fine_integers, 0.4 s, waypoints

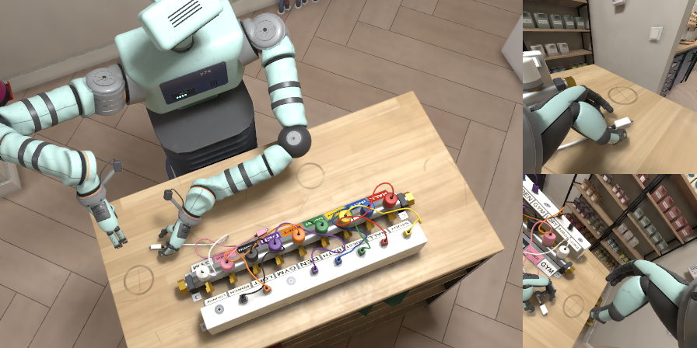R 442 -310 275, 0 0 -100, 100 0 0, 53, tips 13 6 104, 20 72 105, 6 72 105. L 432 -249 32, -23 -66 -71, -94 33 0, 23, tips 13 -15 104, 13 -64 105, 6 -36 63. Base. Camera 974 -88 1572, -38 11 -92, 37 93 -4
44191,-31031,27525,-22173,-22212,-46,5272,1320,647,10438,1961,7176,10537,554,7182,10491,43175,-24895,3196,14155,-19949,5777,2266,1284,-1469,10424,1310,-6364,10510,552,-3625,6266,0,0,0

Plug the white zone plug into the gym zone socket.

44190,-31071,27517,-22169,-22208,-47,5308,1302,630,10435,1958,7194,10537,558,7186,10486,42729,-26132,1386,14255,-19895,5797,1474,1287,-1986,10424,1311,-5861,10508,552,-3675,6249,3,14,0
